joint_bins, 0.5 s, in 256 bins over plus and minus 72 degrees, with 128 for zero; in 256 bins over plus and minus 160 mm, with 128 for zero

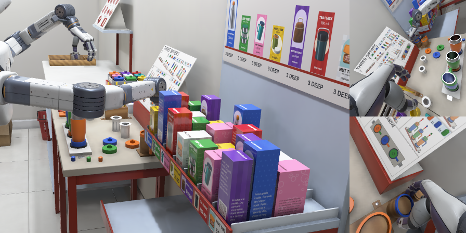R joints 86 30 -88 70 79 -52 12, 714 -126 941, 0 0 -100, 86 50 0, 67, tips 15 6 124, 24 88 125, 6 88 126, -10 40 66, -21 39 60. L joints 102 79 -67 115 108 -83 1, 434 309 1163, 0 0 -100, -76 65 0, 58, tips 15 -10 125, 24 -83 125, 6 -83 126, -10 -40 66, -21 -39 60. Torso joints 667. Base. Camera 228 -1577 1471, 32 90 -29, 95 -32 5

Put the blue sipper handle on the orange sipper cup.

128 128 128 128 128 128 128 151 128 132 128 128 124 128 128 124 128 128 128 128 128 128 128 128 128 128 128 128 128 128 153 128 128 128 128 128 128 128 128 128 128 128 128 128 128 128 128 128 128 128
